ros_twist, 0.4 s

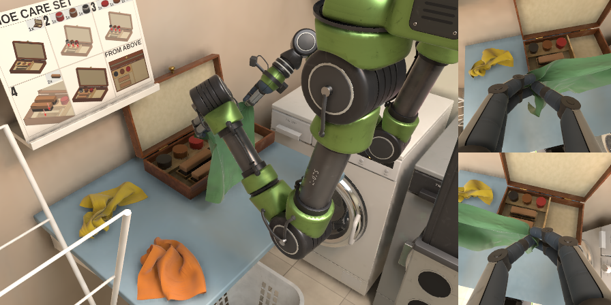R 536 -101 1166, 60 10 -79, 28 -96 9, 0, tips 0 -4 145, 12 1 146, -12 3 148. L 534 95 1164, 61 -11 -79, -28 -96 -8, 0, tips 0 3 145, 12 -7 147, -12 -8 146. Base. Camera -179 808 1815, 53 -61 -59, -75 -66 -1

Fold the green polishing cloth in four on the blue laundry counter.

right_twist: {linear: {x: 0.000, y: 0.000, z: 0.000}, angular: {x: 0.00, y: 0.00, z: 0.00}}
right_gripper: {position: 0.000}
right_thumb: {thumb_x: 0.000, thumb_y: 0.000, thumb_z: 0.000}
right_index: {index_x: 0.000, index_y: 0.000, index_z: 0.000}
right_middle: {middle_x: 0.000, middle_y: 0.000, middle_z: 0.000}
left_twist: {linear: {x: 0.000, y: 0.000, z: 0.000}, angular: {x: 0.00, y: 0.00, z: 0.00}}
left_gripper: {position: 0.000}
left_thumb: {thumb_x: 0.000, thumb_y: 0.000, thumb_z: 0.000}
left_index: {index_x: 0.000, index_y: 0.000, index_z: 0.000}
left_middle: {middle_x: 0.000, middle_y: 0.000, middle_z: 0.000}
cmd_vel: {linear: {x: 0.000, y: 0.000}, angular: {z: 0.000}}
